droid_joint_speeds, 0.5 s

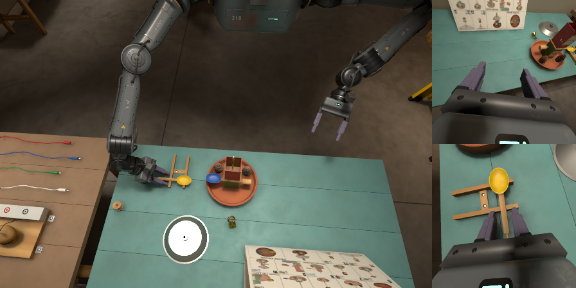R joints 74 32 -119 34 -39 60 -155, 605 -328 20, 1 64 -77, 100 -2 0, 34. L joints 100 88 -133 137 -4 -33 -97, 452 276 197, 77 -28 -57, -34 -94 0, 76. Torso joints 439. Base. Camera 953 -59 995, -47 -7 -88, -9 100 -3

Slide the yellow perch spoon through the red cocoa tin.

[0.00, 0.00, 0.00, 0.00, 0.00, 0.00, 0.00, 1.00, 0.00, 0.00, 0.00, 0.00, 0.00, 0.00, 0.00, 0.19, 0.000, 0.000, 0.000, 0.000]
